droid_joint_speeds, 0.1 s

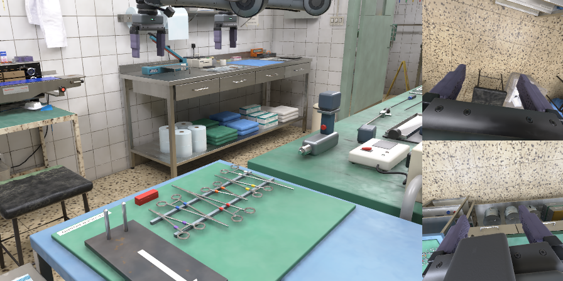R joints 25 -6 -18 77 10 -103 9, 551 -92 1175, 0 0 -100, 0 -100 0, 94. L joints 25 1 20 78 -41 -103 18, 556 336 1175, 4 3 -100, 5 100 3, 94. Torso joints 786. Base. Camera -383 1188 1278, 59 -74 -31, -79 -62 -1

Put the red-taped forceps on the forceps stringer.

[0.00, 0.00, 0.00, 0.01, 0.00, 0.00, 0.00, 0.00, -0.11, 0.22, -0.14, 0.14, -0.24, 0.34, -0.22, 0.00, 0.000, 0.000, 0.000, 0.00]
